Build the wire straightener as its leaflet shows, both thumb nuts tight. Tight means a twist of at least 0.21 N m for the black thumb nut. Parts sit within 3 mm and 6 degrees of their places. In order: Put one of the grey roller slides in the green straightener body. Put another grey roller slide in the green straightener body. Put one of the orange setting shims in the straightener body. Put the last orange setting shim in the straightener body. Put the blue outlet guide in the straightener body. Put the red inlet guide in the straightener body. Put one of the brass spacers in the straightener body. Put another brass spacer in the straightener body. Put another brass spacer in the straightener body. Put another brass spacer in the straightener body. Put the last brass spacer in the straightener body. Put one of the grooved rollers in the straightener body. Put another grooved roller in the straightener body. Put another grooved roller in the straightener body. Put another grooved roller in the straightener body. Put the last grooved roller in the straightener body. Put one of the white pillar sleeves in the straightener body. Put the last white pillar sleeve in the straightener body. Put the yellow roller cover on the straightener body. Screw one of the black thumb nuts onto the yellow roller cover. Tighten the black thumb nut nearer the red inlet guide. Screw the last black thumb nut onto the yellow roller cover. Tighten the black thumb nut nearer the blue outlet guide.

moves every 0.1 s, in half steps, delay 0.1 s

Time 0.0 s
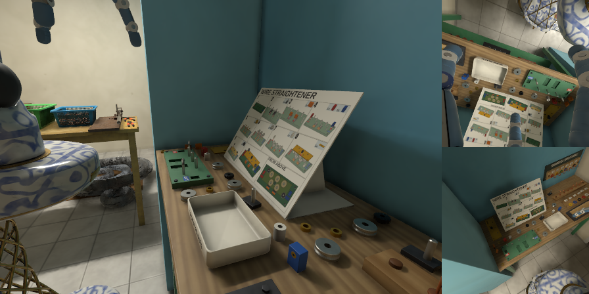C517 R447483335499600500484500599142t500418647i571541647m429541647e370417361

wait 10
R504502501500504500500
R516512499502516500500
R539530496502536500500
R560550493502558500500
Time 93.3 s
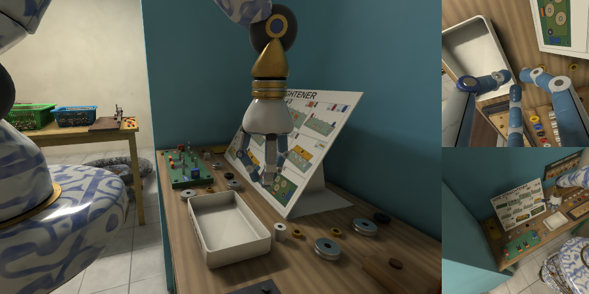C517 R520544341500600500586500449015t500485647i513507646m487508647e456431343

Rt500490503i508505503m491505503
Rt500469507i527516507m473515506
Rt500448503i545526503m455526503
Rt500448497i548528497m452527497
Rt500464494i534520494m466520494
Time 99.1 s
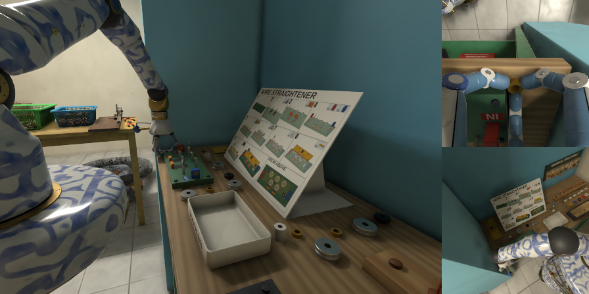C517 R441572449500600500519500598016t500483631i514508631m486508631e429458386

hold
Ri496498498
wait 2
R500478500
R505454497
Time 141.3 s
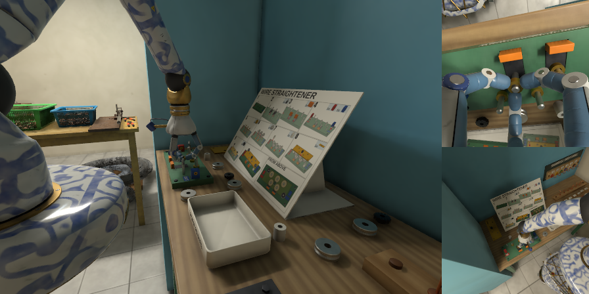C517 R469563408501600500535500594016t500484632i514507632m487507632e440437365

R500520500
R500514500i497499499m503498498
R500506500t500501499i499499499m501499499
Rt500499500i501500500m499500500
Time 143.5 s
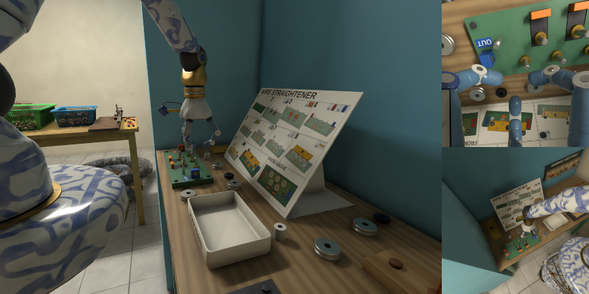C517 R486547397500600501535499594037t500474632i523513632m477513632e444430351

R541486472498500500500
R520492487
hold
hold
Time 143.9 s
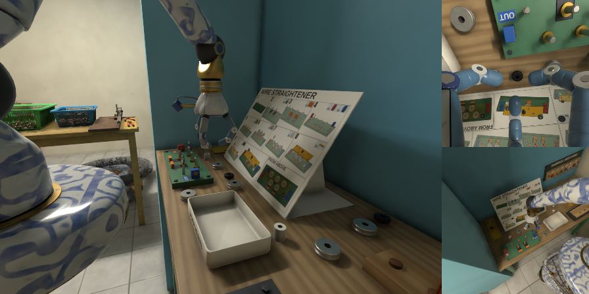C517 R493544391500600500535500594037t500474632i523513632m477513632e446429349

hold
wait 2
R500502500
hold
hold
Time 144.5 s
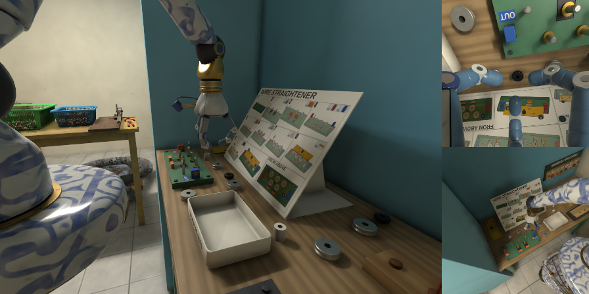C517 R493544391500600500535500594037t500474632i523513632m477513632e446430349

hold
Rt500498503i502501503m498502503
Rt500487510i512507510m488507510
Rt500466516i529517516m470517516
Rt500455512i539522512m461523512
Rt500459504i535520504m465520504
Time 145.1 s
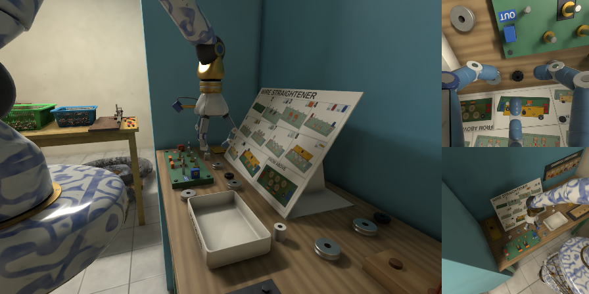C517 R493544391500600500535500594066t500459643i535520643m465520643e446430349

Ri521512498m479512498
Rt500490498
hold
hold
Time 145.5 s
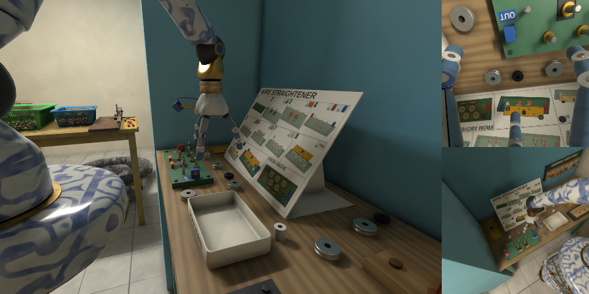C517 R493544391500600500535500594142t500418647i570540647m430540647e446430349

R511500479t500506500i495498500m504498500
R525500455t500512500i490495500m509495500
R541500430t500512500i490494500m509495500
R553500409t500509499i491494499m509495499
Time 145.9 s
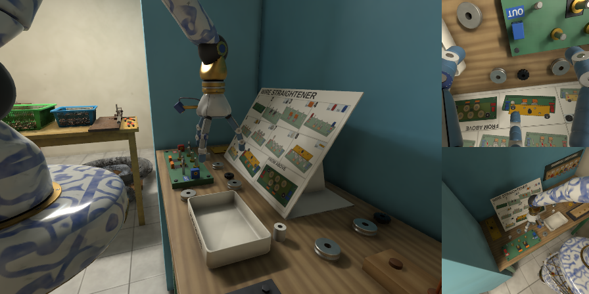C517 R497544385500600500535500594130t500427647i563537647m436537647e448429345

R556500397t500506499i491494499m509495499
R559500396t500505500i490494500m509495500
R561502396t500505500i489494500m510494500
R561502394498500500500t500507500i489494500m510494500
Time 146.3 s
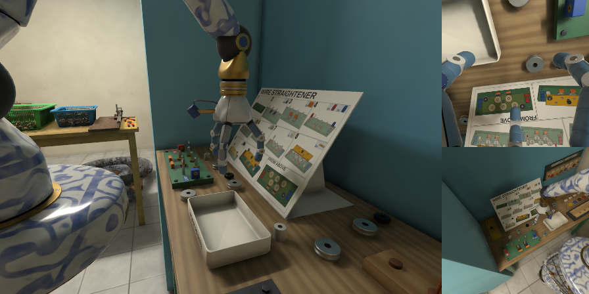C517 R510545363500600501535499594107t500435647i551529646m447531647e454428337

R561500394t500508500i489494500m510494500
R561500394t500509500i489494500m510494500e530512474
R559500396t500508500i490494500m510494500
R562500398t500508500i490494500m510494500
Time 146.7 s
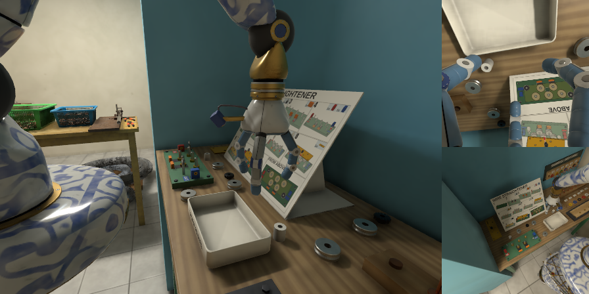C517 R523545339500600501535500594081t500445647i538522647m459523647e462431330

R577500411t500508500i496498500m510494500
R591500433t500511500i496498500m505497500
R604500472t500512500i497498500m504498500
R613500505t500508500i499500500m501500500
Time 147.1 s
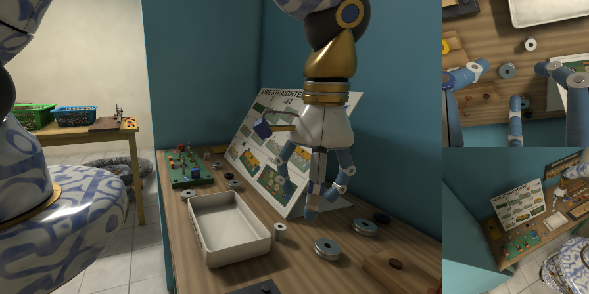C517 R542545322499600501535500594061t500457647i531518647m469518647e475440325

R615500530t500502500i494496499m507496499
R609504543t500502500i499500500m501499500
R586520548t500502500i498499500m502499500
R558538545t500507499i495497499m505497499
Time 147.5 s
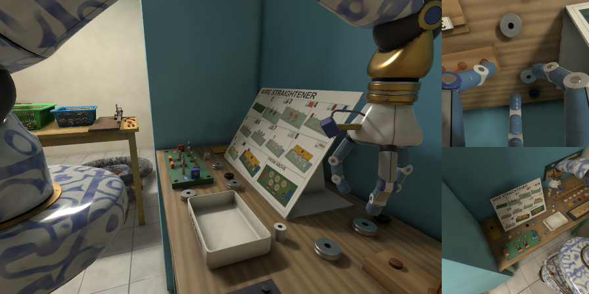C517 R565546329499600500535501594052t500463647i528516646m472516647e490459327

R527544535t500501500i501500500m499501500
R506540523t500501500i502501500
R498524512m496502500
R499508506
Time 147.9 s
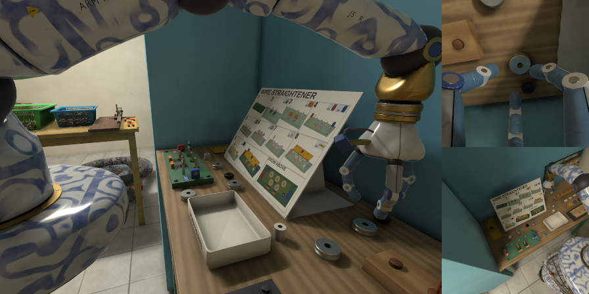C517 R570555335499600500535500594050t500466647i528516646m472516646e493467329

hold
hold
R500518502
R499536504
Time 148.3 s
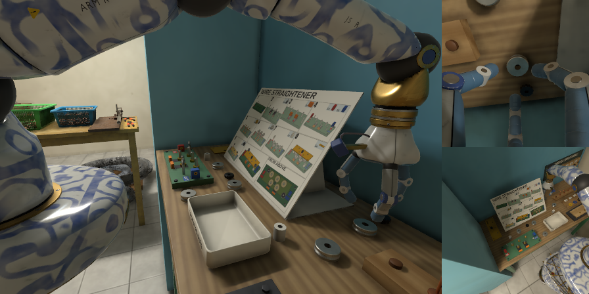C517 R571555335500600500535500594052t500466647i529517646m471517646e494467330

R499542504
R499542504
R500538502
R500532500
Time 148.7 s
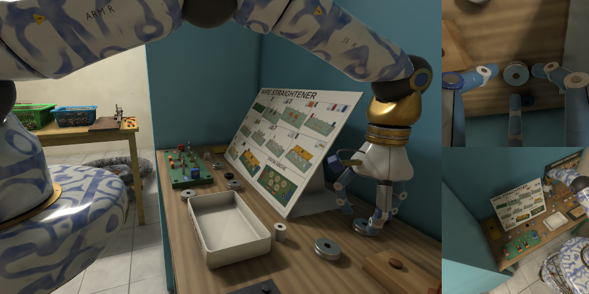C517 R570565336500600500535500594052t500466647i529517646m471517646e495472330

R500516500
hold
Rt500503500i498499500m502499500
Rt500505500i497498500m504498500
